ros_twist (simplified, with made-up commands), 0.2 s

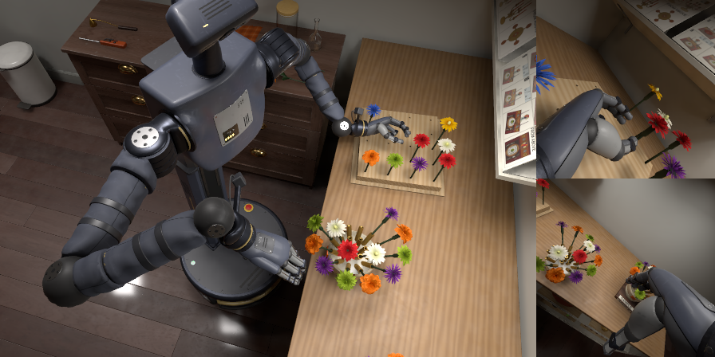R 442 -220 1240, 0 -1 -100, 87 49 0, 96, tips 15 -12 123, 21 106 124, 4 106 125, -13 107 122, -28 104 102. L 415 528 931, 99 5 -14, 5 -100 0, 28, tips 14 -26 124, 23 -68 125, 7 -68 125, -10 -40 66, -21 -39 59. Base. Camera 650 -461 2076, -36 40 -84, 75 66 -1

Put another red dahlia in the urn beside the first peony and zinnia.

right_twist: {linear: {x: 0.000, y: 0.000, z: 0.000}, angular: {x: 0.00, y: 0.00, z: 0.00}}
right_gripper: {position: 0.096}
right_thumb: {thumb_x: 0.000, thumb_y: 0.000, thumb_z: 0.000}
right_index: {index_x: 0.000, index_y: 0.000, index_z: 0.000}
right_middle: {middle_x: 0.000, middle_y: 0.000, middle_z: 0.000}
right_ring: {ring_x: 0.000, ring_y: 0.000, ring_z: 0.000}
right_little: {little_x: 0.000, little_y: 0.000, little_z: 0.000}
left_twist: {linear: {x: 0.088, y: 0.011, z: -0.005}, angular: {x: 0.00, y: 0.00, z: 0.00}}
left_gripper: {position: 0.028}
left_thumb: {thumb_x: 0.000, thumb_y: 0.000, thumb_z: 0.000}
left_index: {index_x: 0.000, index_y: 0.000, index_z: 0.000}
left_middle: {middle_x: 0.000, middle_y: 0.000, middle_z: 0.000}
left_ring: {ring_x: 0.000, ring_y: 0.000, ring_z: 0.000}
left_little: {little_x: 0.000, little_y: 0.000, little_z: 0.000}
cmd_vel: {linear: {x: 0.000, y: 0.000}, angular: {z: 0.00}}
